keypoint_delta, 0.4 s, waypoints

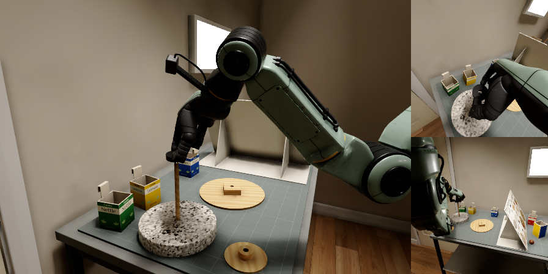R -66 184 519, -37 92 -10, -17 4 98, 22, tips 23 28 129, 23 84 130, 8 54 76, -14 51 68. Base. Camera 375, 0 26 97, 100 0 0

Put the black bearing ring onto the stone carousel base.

R500514503497499511503499481t501506498i501495498m500500500r500500500 B500500500
